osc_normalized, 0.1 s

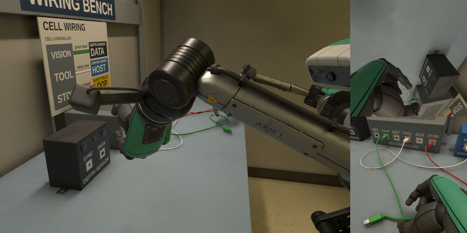R 494 -350 55, -1 61 -79, 100 0 -1, 16, tips 15 25 125, 15 69 125, 7 43 74, -10 40 66, -21 39 60. L 703 280 216, 65 -76 -4, 5 -1 100, 15, tips 15 -25 124, 15 -69 126, 7 -43 74, -10 -40 66, -22 -39 60. Base. Camera 536 703 370, 14 -94 -30, -99 -15 0

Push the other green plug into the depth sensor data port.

[0.000, 0.000, 0.000, 0.000, 0.000, 0.000, 0.66, 0.000, 0.000, 0.000, 0.000, 0.000, 0.000, 0.000, 0.000, 0.000, 0.000, 0.000, 0.000, 0.000, 0.000, 0.000, 0.000, 0.000, 0.000, 0.000, 0.000, 0.000, 0.67, 0.000, 0.000, 0.000, 0.000, 0.000, 0.000, 0.000, 0.000, 0.000, 0.000, 0.000, 0.000, 0.000, 0.000, 0.000, -0.020, -0.138, 0.064]
